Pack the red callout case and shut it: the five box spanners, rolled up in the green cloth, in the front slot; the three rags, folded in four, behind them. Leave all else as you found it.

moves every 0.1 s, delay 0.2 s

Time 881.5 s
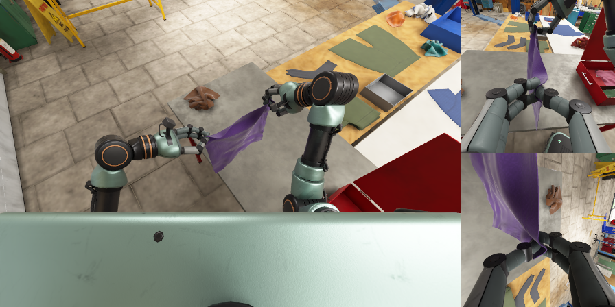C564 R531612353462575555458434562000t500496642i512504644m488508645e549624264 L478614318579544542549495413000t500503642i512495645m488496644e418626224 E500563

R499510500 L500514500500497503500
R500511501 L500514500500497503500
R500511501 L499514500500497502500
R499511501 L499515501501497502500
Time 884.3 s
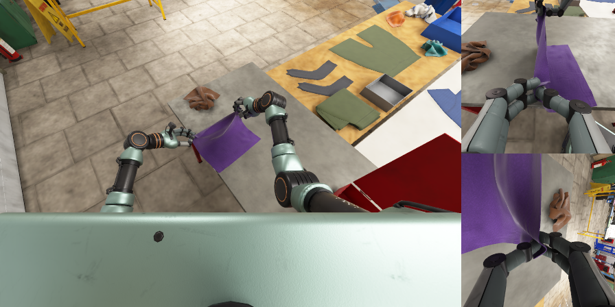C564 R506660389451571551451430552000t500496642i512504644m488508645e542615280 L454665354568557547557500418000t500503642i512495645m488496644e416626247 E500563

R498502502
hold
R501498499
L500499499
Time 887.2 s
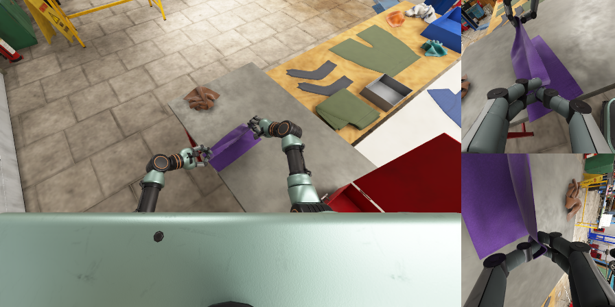C564 R525674372452564559460424550000t500496642i512504644m488508645e554627258 L474676335569555548525543414000t500503642i512497644m488495644e433629229 E500563

R506512493501501501500 L507510492507505504500
R506511494502502501500 L506510493507505504500
R506511494 L506509494507505503500
R505511494501501500500 L505509495506505503500
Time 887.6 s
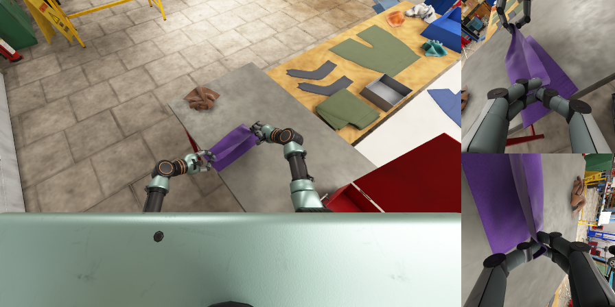C564 R528679370452563562462422550000t500496642i512504644m488508645e556628255 L477681332569554548516554417000t500503642i512497644m488495644e436629227 E500563

R504511495501501501500 L504509495506504504500
R503510496501501501500 L503507496506504503500
R504509496501501501500 L503508495506504502500
R503508496502500501500 L503507496506504503500
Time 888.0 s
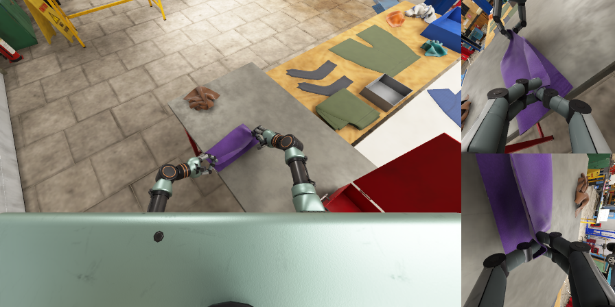C564 R530684368453561563464421549000t500496642i512504644m488508645e557628254 L479685330570552548508562422000t500503642i512497644m488495644e437629227 E500563

R503508496 L503507496506503503500
R502506497 L502506497505503502500
R502505498501500500500 L502505497504503501500
R501503498501500501500 L501503498503502501500
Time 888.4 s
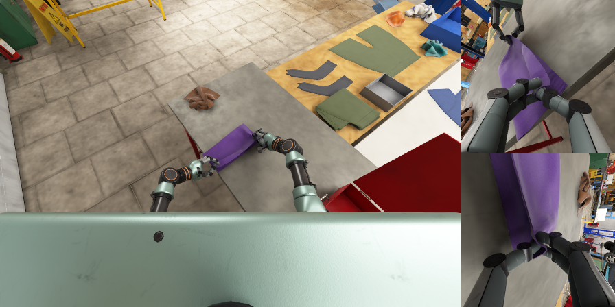C564 R531688367452560564464420548000t500496642i512504644m488508645e558628253 L480688329571551549502568427000t500503642i512498644m488495644e438629227 E500563

R500502499 L500502499502501501500
R500501499 L500500499502501501500
hold
L500499499500500500500
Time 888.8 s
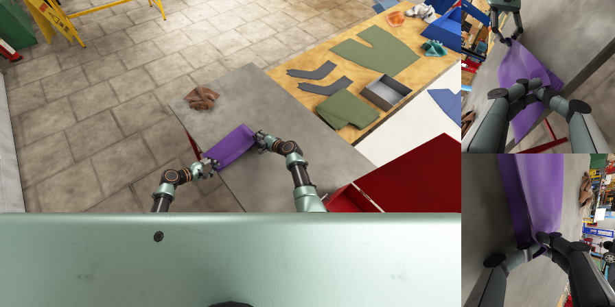C564 R531690366452559565465419547000t500496642i512504644m488508645e559628254 L480690329571550549499571430000t500503642i512498644m488495644e438629227 E500563

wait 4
R499499499
hold
hold
hold
R500498500 L500498499
R498493502500499500500 L498494501498498498500
R495488504500499499500 L496489504495496497500
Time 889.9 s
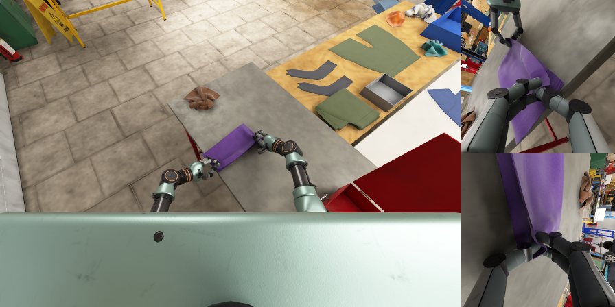C564 R531690366452559565465419547000t500496642i512504644m488508645e558628254 L480690329571550549499571429000t500503642i512498644m488495644e438629227 E500563

R493482506499499499500 L493484508491494495500
R491478509498498499500 L490480510489493494500
R489477511498497498500 L489478511488492493500
R489479511 L490480511488492493500
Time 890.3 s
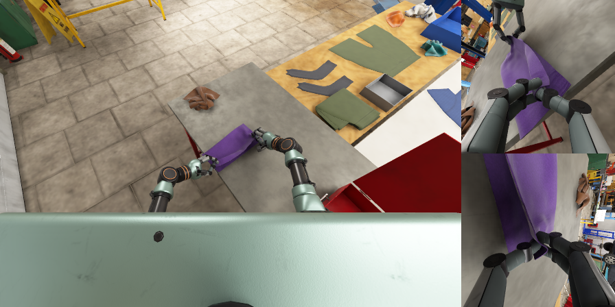C563 R529684369451560563463420548000t500496642i512504644m488508645e557627256 L478684332571551549508563423000t500503642i512497644m488495644e436629228 E500563

R489480510499498499500 L490482511488491493500
R489483510498497499500 L490485511488491494500
R489485511498497499500 L490487511488491494500
R489488511498498499500 L490490511489492494500
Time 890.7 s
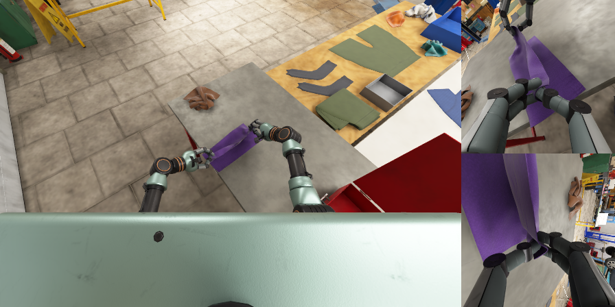C564 R524675374450563560460422548000t500496642i512504644m488508645e554626261 L474676337569553549524547415000t500503642i512497644m488496644e432629231 E500563

R489490512499498499500 L489492511490493494500
R488490513499498498500 L489493511491494495500
R488491513499498498500 L489493511492494496500
R488492513499498499500 L489494511492494496500
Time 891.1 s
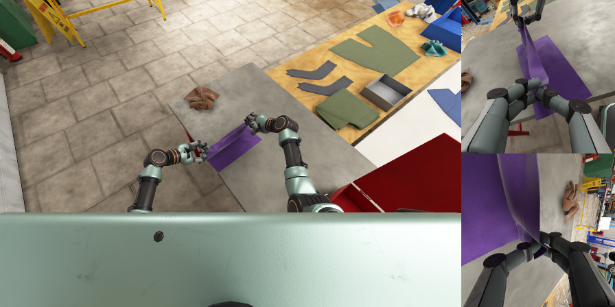C564 R519671379449565557457424549000t500496642i512504644m488508645e550623268 L469673342569555548537530412000t500502642i512497644m488496644e428629236 E500563

R488494512499498499500 L489495511492494495500
R488494512499497499500 L489495511492493495500
R489495512499497499500 L489496511493494496500
R490496512499498499500 L489498511493495497500i500514493
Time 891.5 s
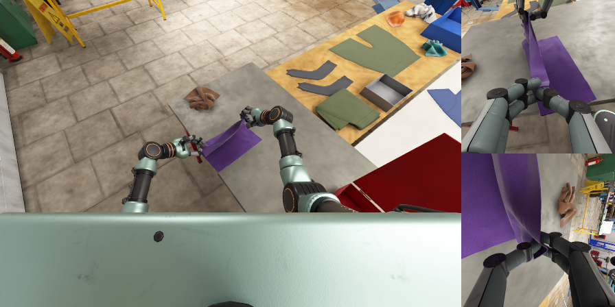C564 R514668385449567554454426549000t500496642i512504644m488508645e548619275 L464671347568556547547516413000t500502642i512496644m488497644e424628241 E500563

R490498511 L490500511495496497500
R490500510500498500500 L491501510497497498500
R491501509500497500500 L490502510498498499500
R492501509 L490504510499498499500
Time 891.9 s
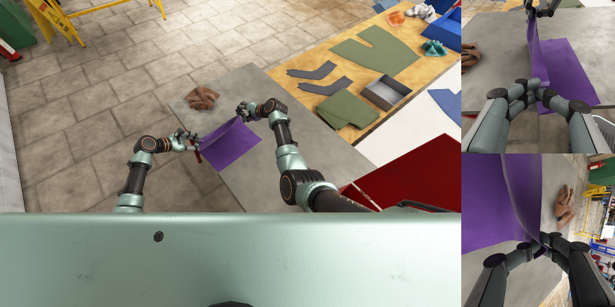C564 R509667391448568551452427548000t500496642i512504644m488508645e546614283 L460670352568557547553506416000t500502642i512496644m488497643e421627246 E500563

R492502509500498500500 L491505511499498499500
R492503508 L491507510498498499500
R493504507500498500500 L492507509498499499500
R494503506 L493506507499499499500
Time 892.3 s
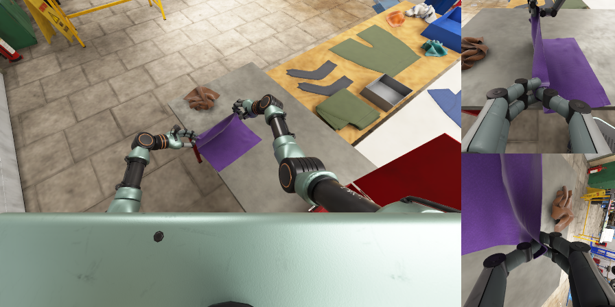C564 R505669395446568549450427546000t500496642i512504644m488508645e545608290 L455673358567557547556503417000t500502642i512496644m488497643e420626252 E500563

R496502504502500499500 L495505505
R497501501502501499500 L497503503499499500500
L499501500
R500498498501501500500 L500500499
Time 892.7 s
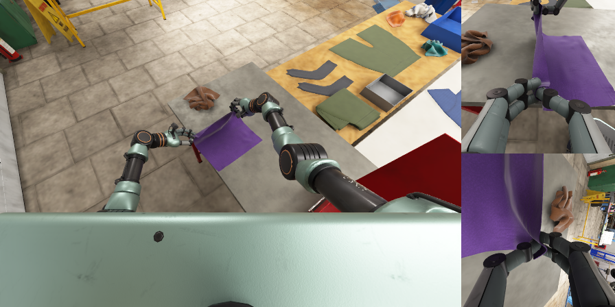C564 R503671398446568550449427545000t500496642i512504644m488508645e545604294 L452676361567557547557501418000t500502642i512496644m488497643e419625255 E500563

hold
hold
hold
hold
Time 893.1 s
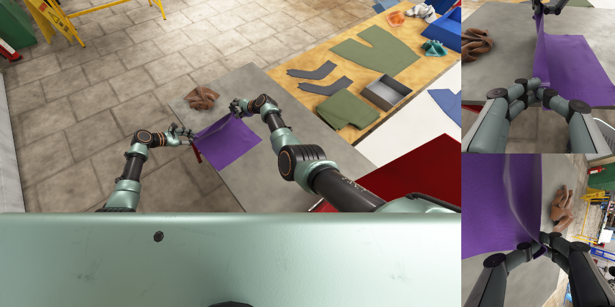C564 R502671398447568551449427545000t500496642i512504644m488508645e544605294 L452676361567558547557500418000t500502642i512496644m488497643e419625256 E500563

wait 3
R502499498
R503499497 L501499497501501500500
R504500495 L503500496502502501500
R506500492 L506501493504503502500
R509501489500500501500 L508501491505504504500
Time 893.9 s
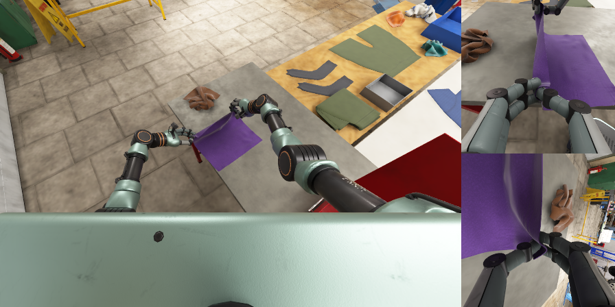C564 R503671398447568551449427545000t500496642i512504644m488508645e545606292 L452676361568557547556501417000t500502642i512496644m488497643e419625255 E500563

R510502488 L509501489506505504500
R510503488500500501500 L510501489506505504500
R510502489500500501500 L509502490506505504500
R511503489500501501500 L509501491507505504500
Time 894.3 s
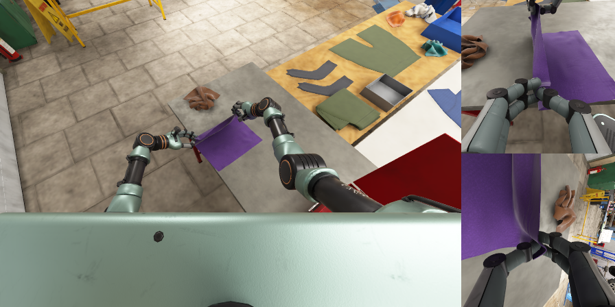C564 R506673394447567551450426545000t500496642i512504644m488508645e546611287 L455677357568557547550510414000t500502642i512496644m488497644e421626251 E500563

R511504489500501501500 L509502489507506505500
R510504489500501502500 L509502489507506505500m500512494
R510503489501502502500 L509502489508506505500
R510504488502502502500 L509503489509507505500
